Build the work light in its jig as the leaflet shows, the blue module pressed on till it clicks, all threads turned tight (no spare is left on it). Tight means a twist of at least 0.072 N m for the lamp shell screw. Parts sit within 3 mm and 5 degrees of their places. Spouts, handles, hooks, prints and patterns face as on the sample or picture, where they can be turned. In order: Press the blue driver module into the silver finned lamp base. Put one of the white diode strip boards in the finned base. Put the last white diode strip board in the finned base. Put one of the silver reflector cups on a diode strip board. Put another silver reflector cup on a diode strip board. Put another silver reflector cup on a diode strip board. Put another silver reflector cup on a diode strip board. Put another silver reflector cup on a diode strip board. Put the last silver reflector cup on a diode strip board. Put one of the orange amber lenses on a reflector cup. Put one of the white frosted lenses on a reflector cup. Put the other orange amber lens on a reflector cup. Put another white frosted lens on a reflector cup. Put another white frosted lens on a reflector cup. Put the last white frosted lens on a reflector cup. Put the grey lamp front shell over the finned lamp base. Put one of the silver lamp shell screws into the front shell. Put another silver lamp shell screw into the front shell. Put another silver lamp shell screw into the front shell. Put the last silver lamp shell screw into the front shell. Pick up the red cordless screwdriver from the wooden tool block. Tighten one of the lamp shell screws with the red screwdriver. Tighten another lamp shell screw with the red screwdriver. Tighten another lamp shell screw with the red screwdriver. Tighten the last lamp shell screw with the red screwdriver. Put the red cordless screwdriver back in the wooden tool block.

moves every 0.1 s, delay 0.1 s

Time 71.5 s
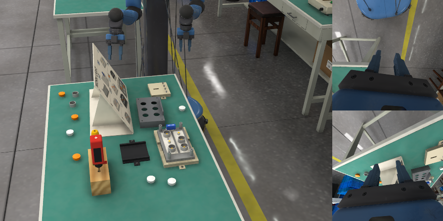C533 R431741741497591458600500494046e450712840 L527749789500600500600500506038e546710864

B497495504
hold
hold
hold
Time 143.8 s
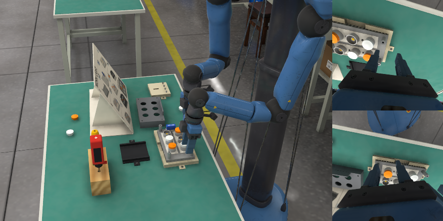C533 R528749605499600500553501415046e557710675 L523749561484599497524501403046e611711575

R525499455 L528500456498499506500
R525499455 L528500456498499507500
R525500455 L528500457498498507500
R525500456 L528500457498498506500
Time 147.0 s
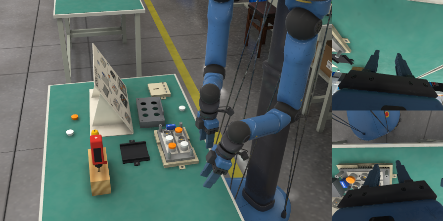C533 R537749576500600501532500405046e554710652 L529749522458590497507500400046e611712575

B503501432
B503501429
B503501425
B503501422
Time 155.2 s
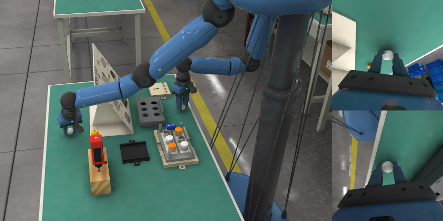C533 R520764665500600500426500433031e598711679 L393764614481591537411500455031e481686596

R507475495500492500500 L503467495
R512472491500487500500 L507465489
R520476487500485500500 L513476480
R525482484500484500500 L520489472
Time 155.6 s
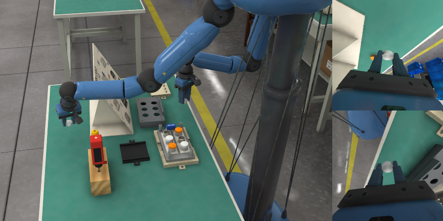C533 R524753662500600500436500423031e601711679 L395750611481591537411499455031e487691594

R523490485500487499500 L530497470
R518496488500490499500 L539500472
R511499493500494500500 L545501480
R506499497 L549500488
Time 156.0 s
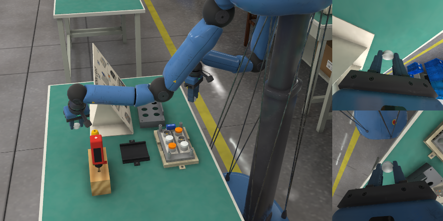C533 R533749656500600500451500413031e607712680 L410748598481591537411499455031e502701590

L551500495
R501500500 L553501500
L554501503
L554500506
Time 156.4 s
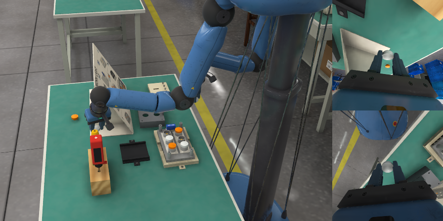C533 R534749656500600500452500412031e607712680 L433748597481591537411499455031e524709593

L553500512500502499500
L551500519500504499500
L547500527501508500500
R500500500500499500500 L543500534501512500500
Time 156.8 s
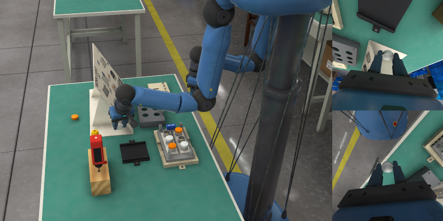C533 R534749656500600500452500412031e607712680 L456748603482591538409500459031e544712598

L538499540500514499500
L533498544500514499500
L528498547501514500500
L525498549501514500500
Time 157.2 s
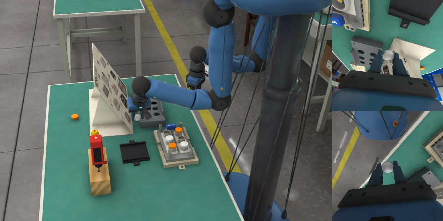C533 R534749656500600500452500412031e607712680 L472747621491591540402500478031e556711597

L525499550501514500500
L525498550501515500500
L525498551501515499500
L524498550501514499500
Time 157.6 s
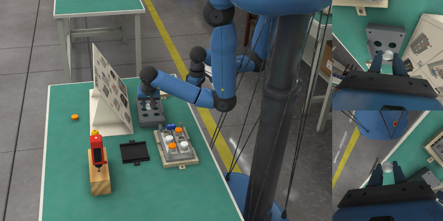C533 R534749655500600500452500412031e607712680 L483747643500591541400500500031e556711593

L522498547501513500500
L521498543501512500500
L517498535501509500500
L512498526501506500500
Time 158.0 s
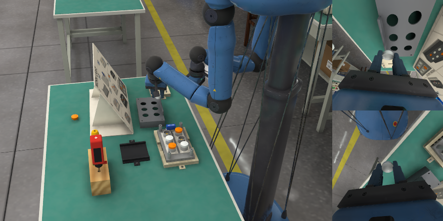C533 R534749656500600500452500412031e607712680 L493746663508591541402500519031e551711593

L507499516500504499500
L503500508
hold
hold
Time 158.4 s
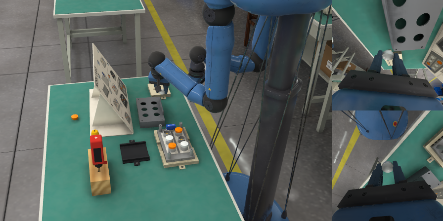C533 R534749656500600500452500412031e607712680 L495746669510591540403501524031e548712595

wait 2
R500499500 L500499500
R500495500e499495500 L500495500e500495500
R500488500e500488500 L500488500e500488500
R500485500e500484500 L500485500e501484500
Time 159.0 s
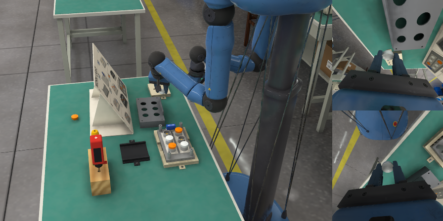C533 R534747656500600500452500412031e607709680 L495744669510591540403501524031e548709595

R500488500e500487500 L500488500e501487500
R500494500 L500494500
hold
R500500500
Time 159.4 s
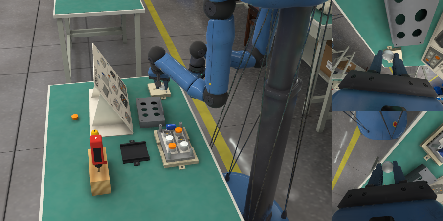C533 R534743656500600500452500412031e607706680 L495740669510591540403501524031e548706595

hold
hold
B500500501
B500499507
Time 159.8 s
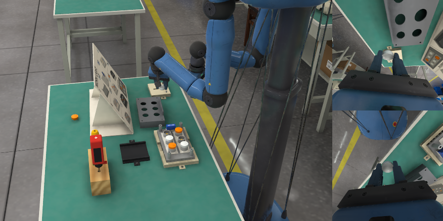C533 R534743655500600500453500412031e607706680 L495740669510591540403501524031e548706595

B499498518
B499497530
B498495541
B498494551
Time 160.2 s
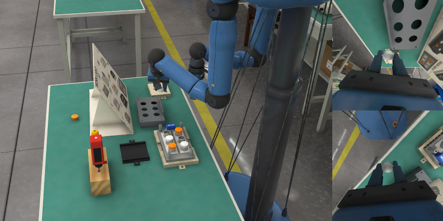C533 R533743651500600500460500408031e604706682 L493740661507591541401501515031e552706592

B498493559
B498492566
B497492571
B497492574
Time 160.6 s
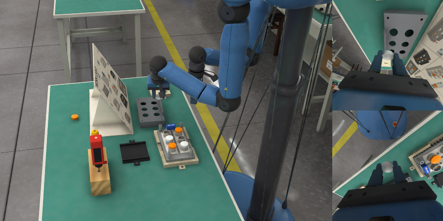C533 R532743640500600500479500402031e595706685 L491740642499591542400501495031e563706586

B497491575
B497491574
B498492571
B498492567
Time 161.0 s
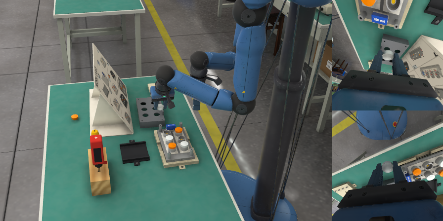C533 R534743628500600500502500400031e585706686 L494740621489591540404501473031e577706583

B498493560
B498494552
B498495542
B498496532
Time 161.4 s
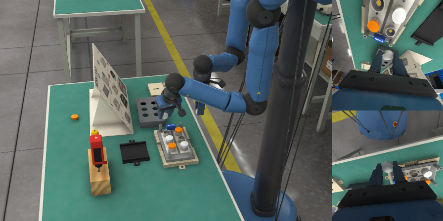C533 R537743620500600500519500402031e578706686 L499740606483591538410501457031e587706582

B499498520
B500499509
hold
hold
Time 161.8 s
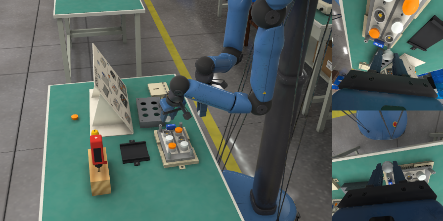C533 R538743619500600500522500403031e577706685 L500740603481591537411501454031e589706582

hold
hold
hold
R501500504 L500501500
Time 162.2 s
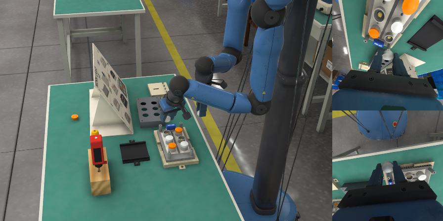C533 R538743619500600500522500403031e577706685 L500740603481591537411501454031e589706582

R501500510 L500504500
R501499522 L500510500
R502499533 L500515500
R504500542 L499515500500500501500
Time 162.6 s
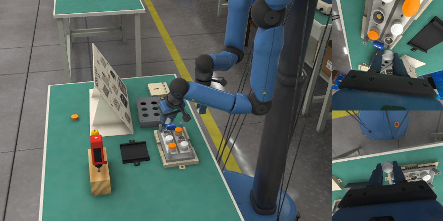C533 R538743628500600500522500403031e581706692 L500744603481591537411501454031e590706582

R504500547 L499513500
R504500551 L500508500
R504500553 L500504500
R505500554
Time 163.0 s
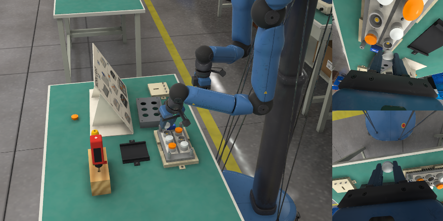C533 R540743650500600499522499403031e595703706 L500748603480591537411500454031e591706582

R504500554
R504500552
R504500549
R503500541
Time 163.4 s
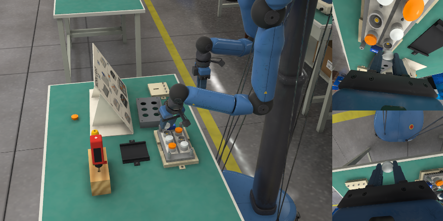C533 R542743673500600499522499403031e614698705 L500748603480591537411500454031e591706582

R502500531
R501500520
R500500511
R499500505
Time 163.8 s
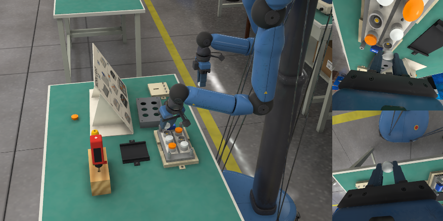C533 R543743683500600499522499403031e621696698 L500748603480591537411500454031e591706582

hold
R500500500501501500500
hold
R500500500500500500500
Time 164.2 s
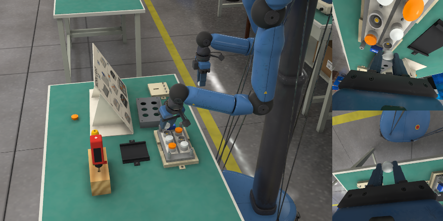C533 R543743683500600500522500402031e620696698 L500748603480591537411500454031e591706582

hold
hold
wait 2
L501503501
L502508501
